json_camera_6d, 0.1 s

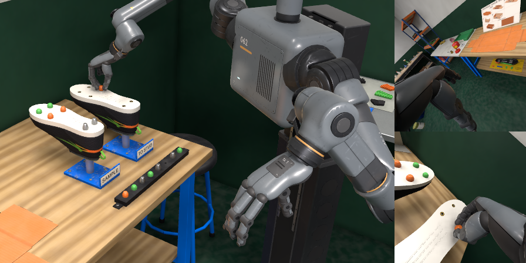R -332 -158 1836, -6 87 49, -95 -20 23, 9, tips 16 33 124, 24 58 125, 6 59 125, -13 42 57. L 112 156 950, -5 87 49, 89 -18 42, 96, tips 17 13 122, 29 -106 123, 6 -107 125, -18 -107 121. Base. Camera 978, 5 -87 -49
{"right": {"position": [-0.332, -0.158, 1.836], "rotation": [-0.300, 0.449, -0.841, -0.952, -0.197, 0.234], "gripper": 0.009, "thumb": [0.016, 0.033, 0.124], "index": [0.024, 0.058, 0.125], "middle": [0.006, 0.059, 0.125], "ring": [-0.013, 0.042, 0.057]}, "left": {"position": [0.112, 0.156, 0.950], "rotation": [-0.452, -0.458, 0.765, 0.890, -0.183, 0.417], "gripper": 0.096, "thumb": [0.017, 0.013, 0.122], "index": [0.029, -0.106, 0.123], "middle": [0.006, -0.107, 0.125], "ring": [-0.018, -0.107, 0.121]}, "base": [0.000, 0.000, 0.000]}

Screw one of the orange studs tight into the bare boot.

{"right": {"position": [-0.333, -0.156, 1.838], "rotation": [-0.548, 0.383, -0.744, -0.835, -0.307, 0.457], "gripper": 0.000, "thumb": [0.018, 0.047, 0.120], "index": [0.024, 0.052, 0.123], "middle": [0.006, 0.052, 0.122], "ring": [-0.013, 0.042, 0.057]}, "left": {"position": [0.111, 0.156, 0.950], "rotation": [-0.452, -0.457, 0.766, 0.890, -0.184, 0.416], "gripper": 0.096, "thumb": [0.017, 0.013, 0.122], "index": [0.029, -0.106, 0.123], "middle": [0.006, -0.107, 0.125], "ring": [-0.018, -0.107, 0.121]}, "base": [0.000, 0.000, 0.000]}
